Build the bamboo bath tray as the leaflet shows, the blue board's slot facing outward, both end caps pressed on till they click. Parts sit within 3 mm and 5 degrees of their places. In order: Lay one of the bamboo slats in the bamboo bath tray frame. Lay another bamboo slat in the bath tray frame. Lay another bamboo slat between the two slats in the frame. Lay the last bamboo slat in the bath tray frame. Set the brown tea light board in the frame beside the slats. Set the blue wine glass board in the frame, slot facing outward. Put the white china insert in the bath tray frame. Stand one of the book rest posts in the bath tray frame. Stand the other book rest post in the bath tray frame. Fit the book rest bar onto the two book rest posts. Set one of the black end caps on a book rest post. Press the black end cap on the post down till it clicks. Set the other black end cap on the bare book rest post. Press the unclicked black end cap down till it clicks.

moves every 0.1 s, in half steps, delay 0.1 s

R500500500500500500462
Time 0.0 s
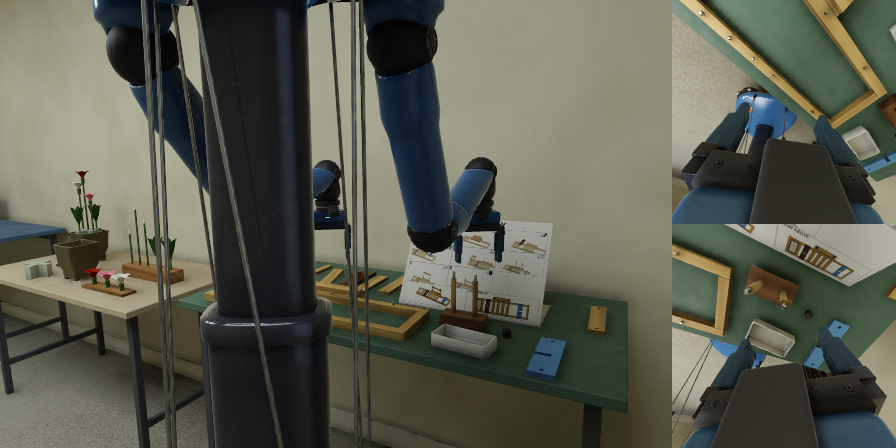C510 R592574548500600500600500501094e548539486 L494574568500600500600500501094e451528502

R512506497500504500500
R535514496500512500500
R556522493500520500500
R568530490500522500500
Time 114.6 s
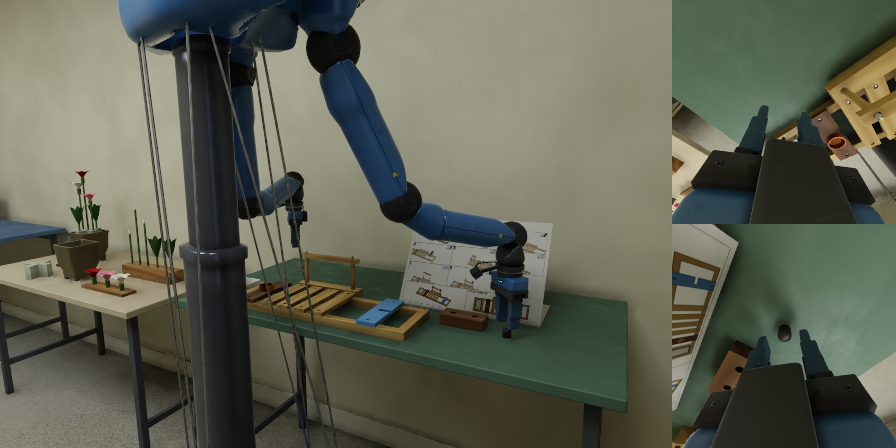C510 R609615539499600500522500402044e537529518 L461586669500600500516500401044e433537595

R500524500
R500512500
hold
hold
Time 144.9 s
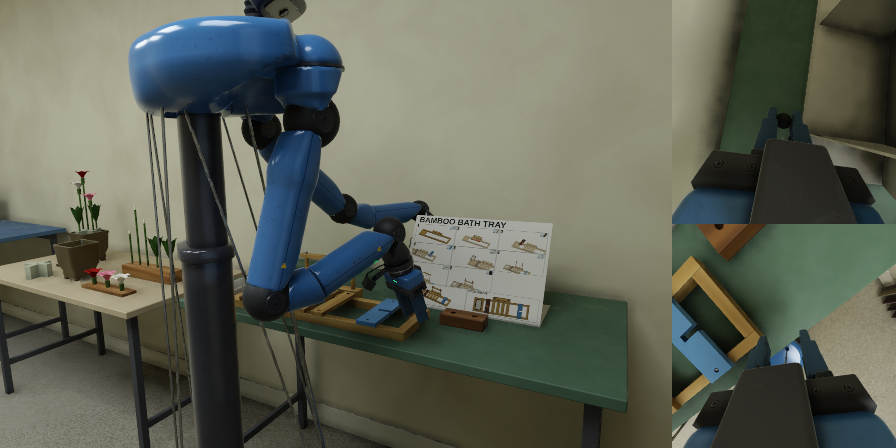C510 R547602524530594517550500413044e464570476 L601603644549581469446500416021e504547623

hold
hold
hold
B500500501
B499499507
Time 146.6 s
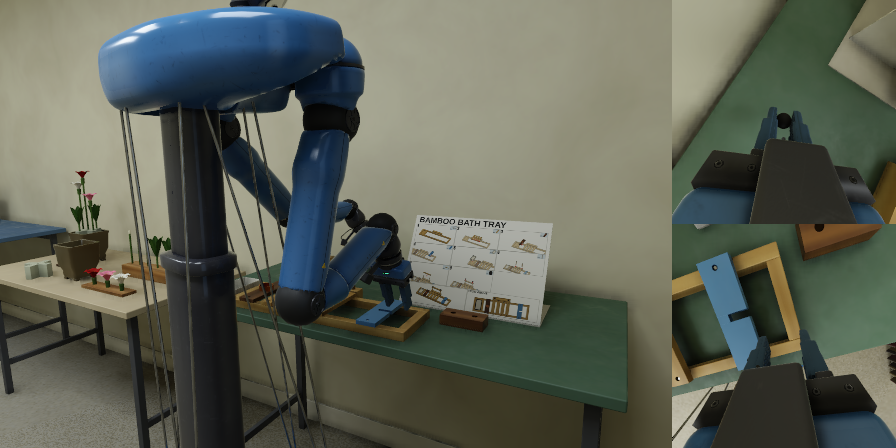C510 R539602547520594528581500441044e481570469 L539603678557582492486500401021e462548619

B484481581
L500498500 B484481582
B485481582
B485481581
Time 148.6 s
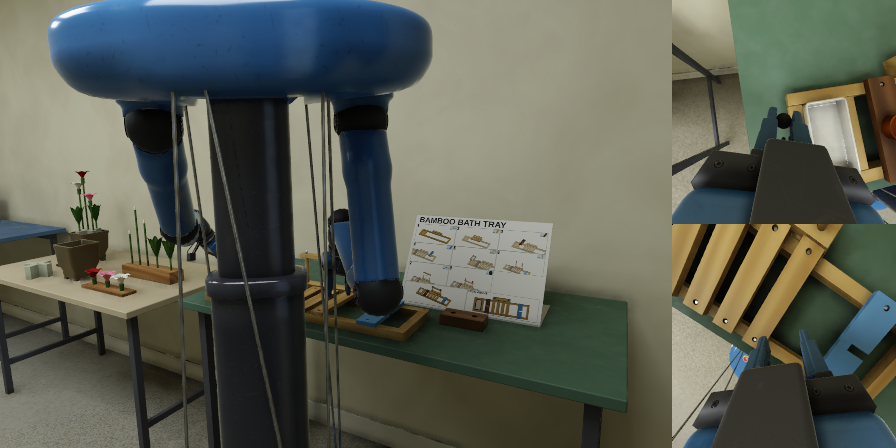C510 R499602574493594534598500521044e520570479 L403603662544582537564500423021e393548562

hold
hold
L529486490500496500500
L558474482500492500500
L579468474500488500500
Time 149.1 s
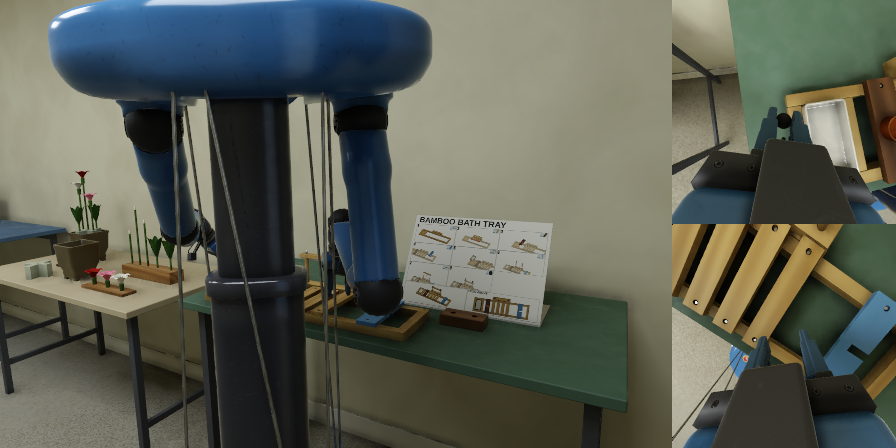C510 R499602574493594534598500521044e520570479 L405602661544582537565500424021e394550561

L587462472500488500500
L590460470500488500500
L589460473500488500500
L589462471499490498500
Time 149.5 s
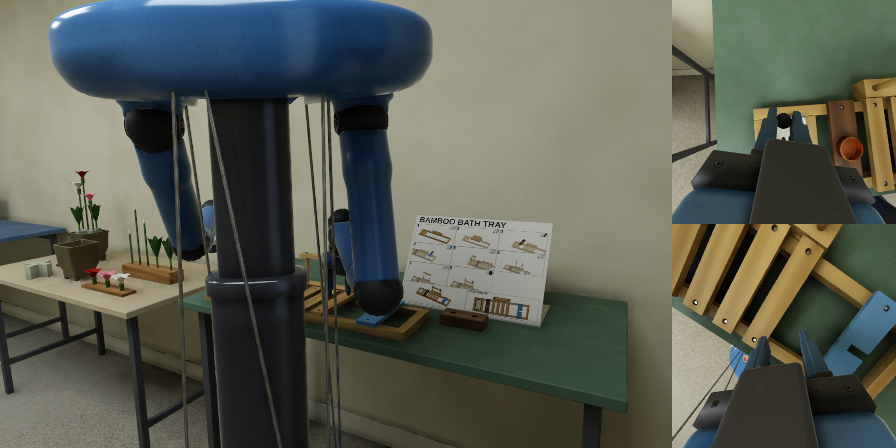C510 R500602574493594534598500521044e520570479 L423594655540582541572501430021e404558552

L589464471499490498500
L589464473500488500500
L589462473500488500500
L590462470500490500500
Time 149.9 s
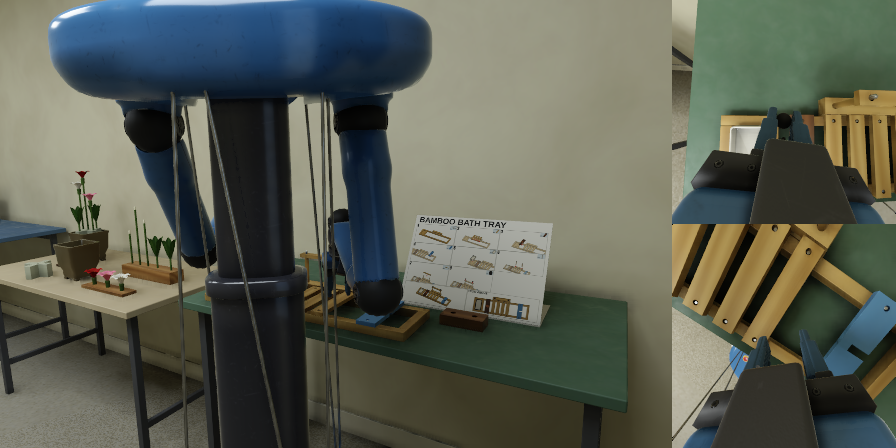C510 R499602574493594534598500521044e520570479 L443586649536582545578500437021e412561547

L589466471500490500500
L585468473500488500500
L580472476500488500500
L568482479499492498500
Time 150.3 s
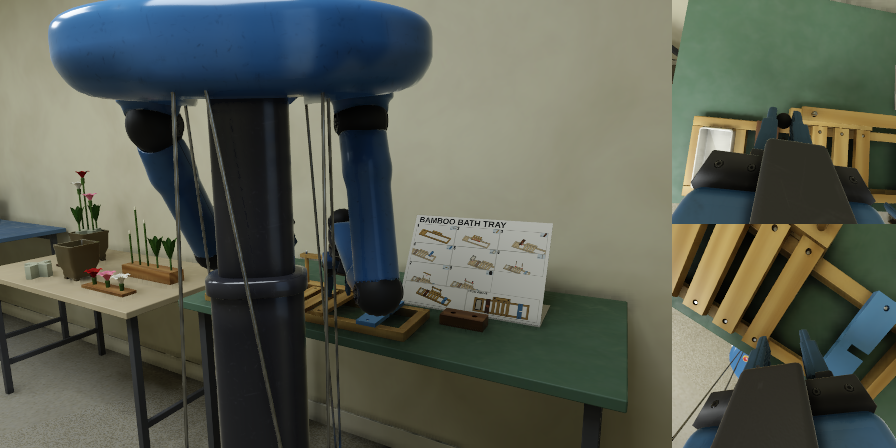C510 R499602574493594534598500521044e520570479 L462578643532582548583501444021e421561545

L550490484499494498500
L527496491
hold
hold
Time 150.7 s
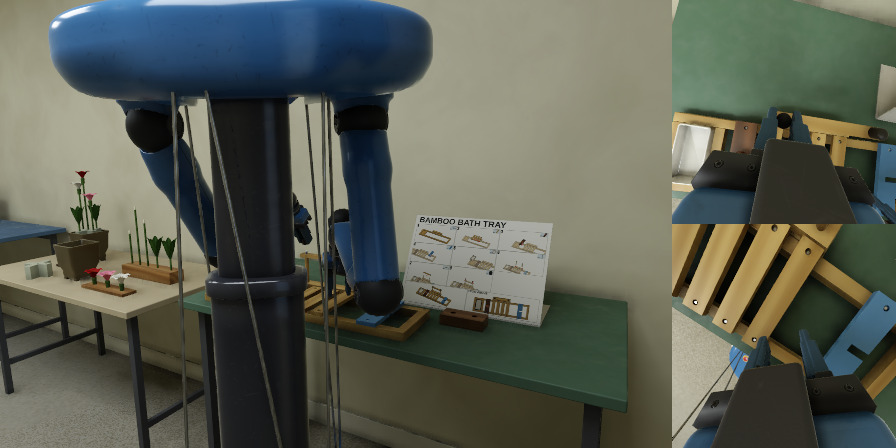C510 R500602574493594534598500521044e520570479 L473576639529582549586500449021e426561544

hold
hold
L500512500
L500524500501500502500
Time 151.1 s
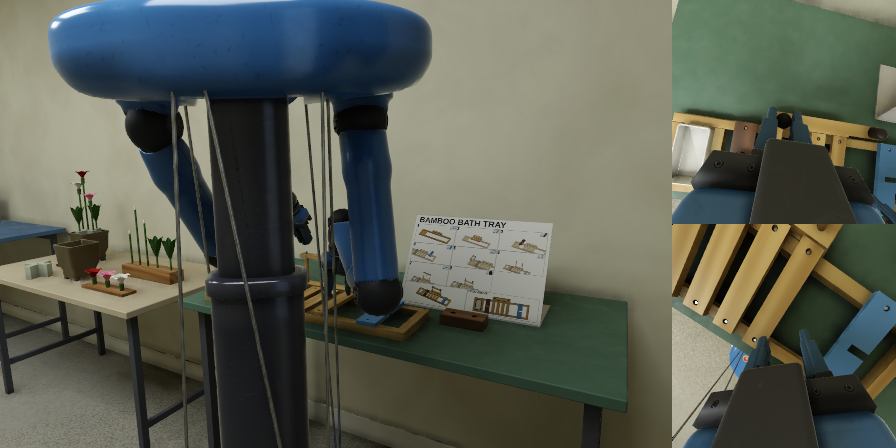C510 R499602574493594534598500521044e520570479 L473576639530582549586500448021e426560544

L499528498
L499524498
L500520500
L500516500
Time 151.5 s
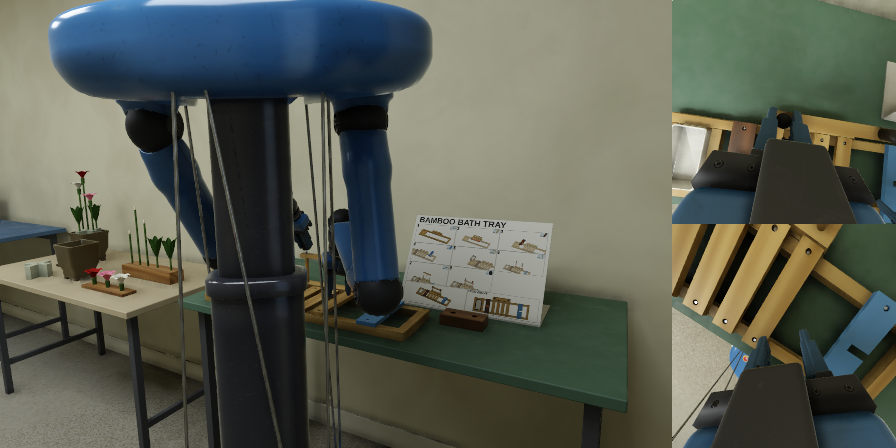C510 R499602574493594534598500521044e520570479 L473581639529582549586501448021e425562542

L499514498500500500500
hold
L501508502
hold
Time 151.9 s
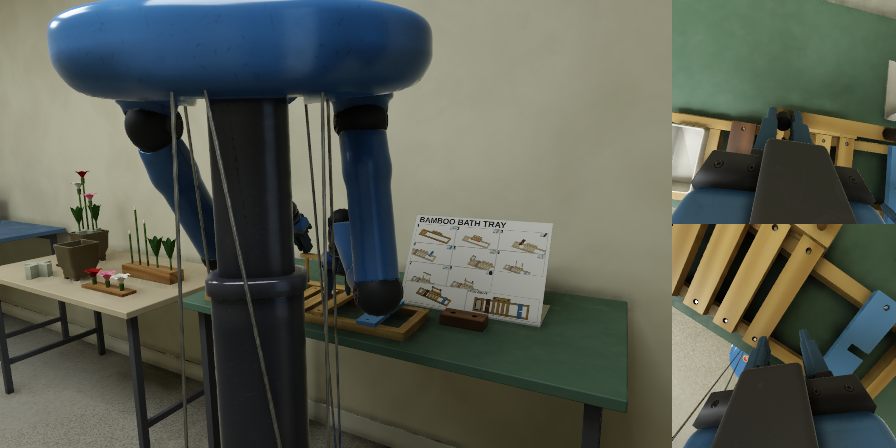C510 R499601574493594534598500521044e520570479 L473583639529581550586501448021e425562541

hold
L500504500498500501513
hold
hold
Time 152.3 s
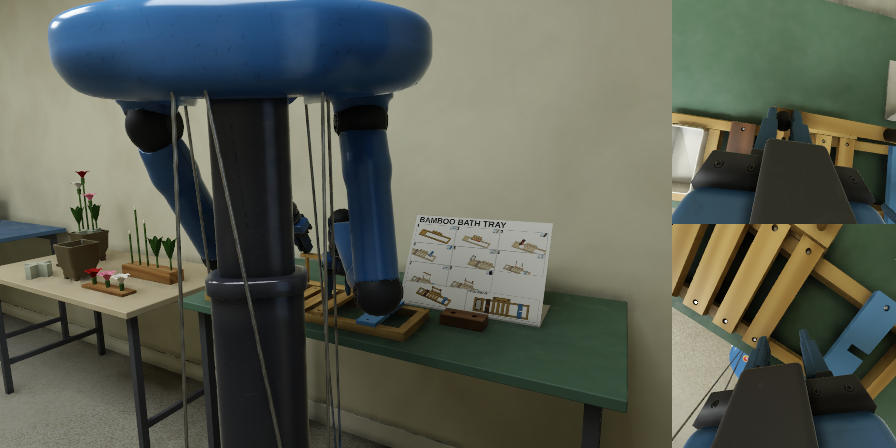C510 R499602574493594534598500521044e520570479 L473583639529582550586501448021e425562541

hold
L501500502
hold
hold
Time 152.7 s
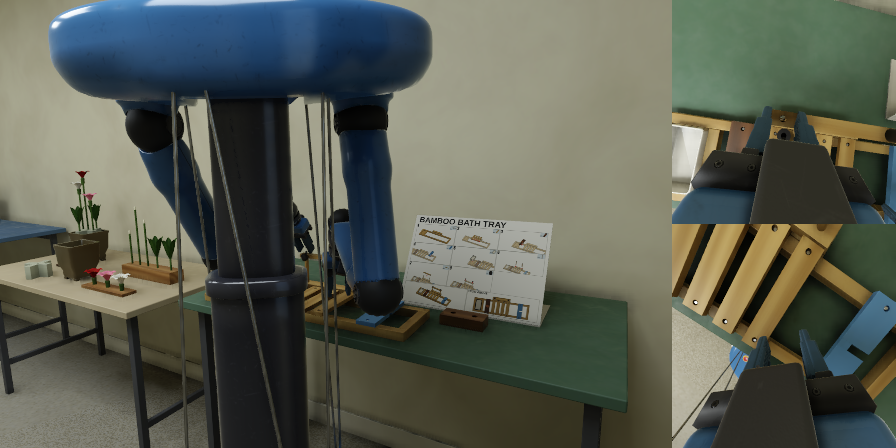C510 R499602574493594534598500521044e520570479 L473584639529582549586501448034e425562542

L499494498493500504500
L498490496485500510500
L498490496479500513500
L499488498474500515500
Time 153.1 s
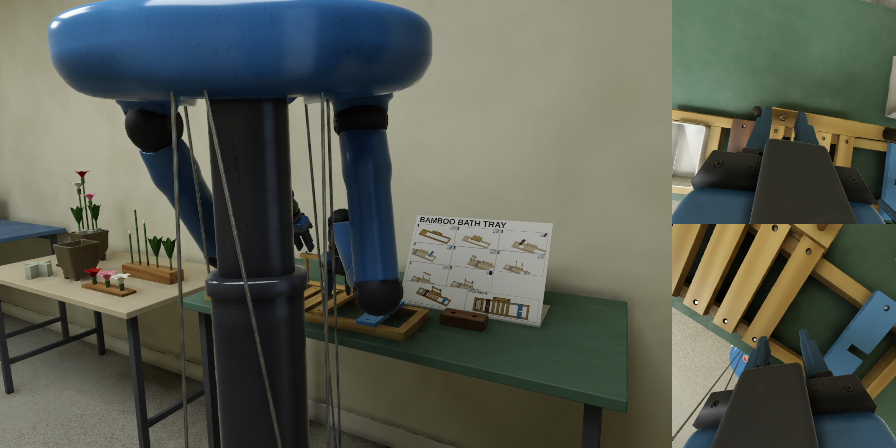C510 R499601574493594534598500521044e520570479 L473582639526586545586501448034e427560544

L499488498472500516500
L499488498471500517500
L499492498471498517500
L500492500472498516500
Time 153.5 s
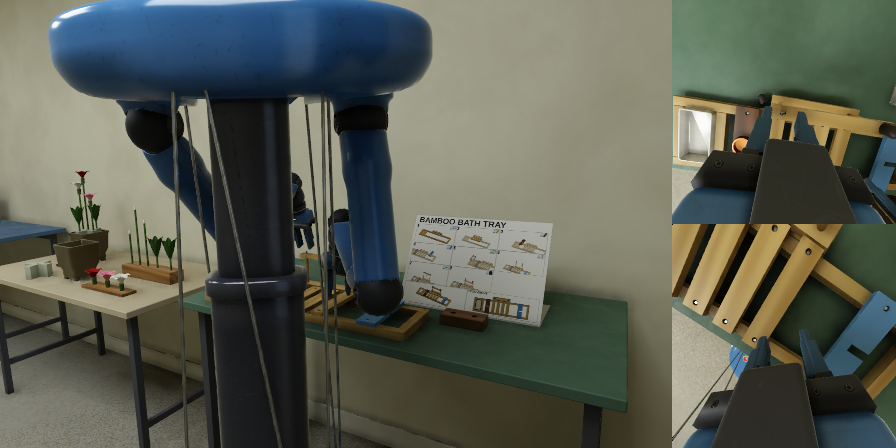C510 R499602574493594534598500521044e520570479 L473580638515595526585500448034e432551555

L499494503474500515500
L500496504478502513500
L501498502481500512500
L502498499487500509500
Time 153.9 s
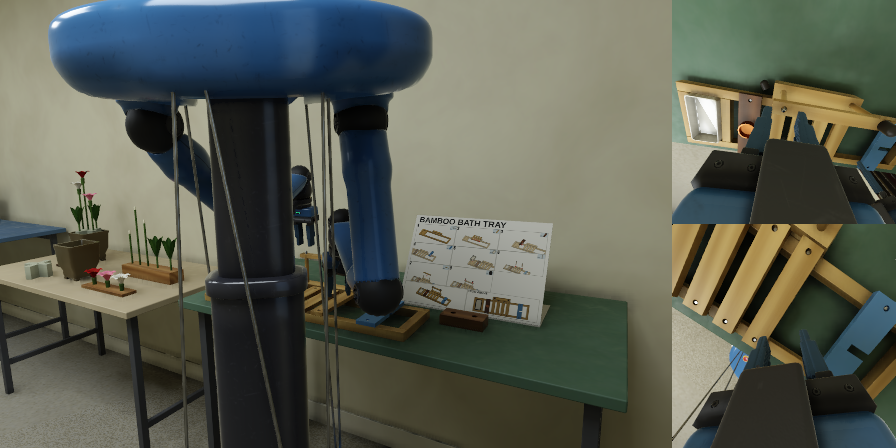C510 R499602574493594534598500521044e520570479 L473579639504600507586500448034e437539564

L500498500494500505500
L500498500
hold
hold
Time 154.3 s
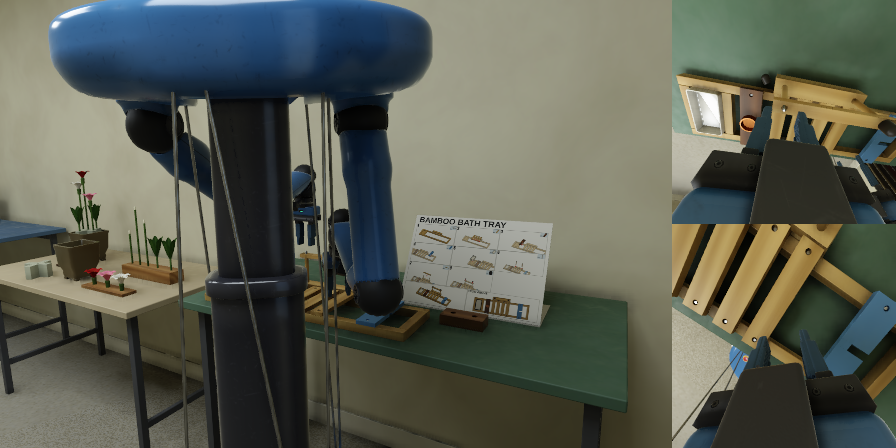C510 R500602574493594534598500521044e520570479 L473579639499600500586501448034e439534568

L500500500500500500466
hold
hold
hold
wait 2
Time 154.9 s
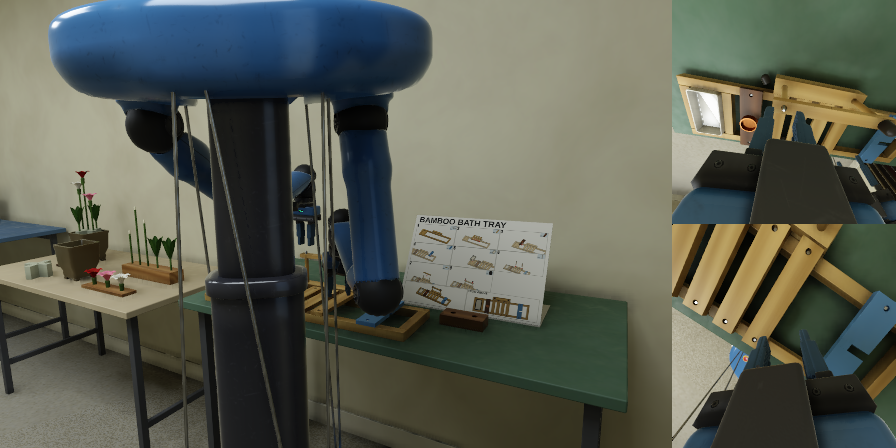C510 R499602574493594534598500521044e520570479 L473579639499600500586501448022e439534568

hold
hold
hold
L500508500
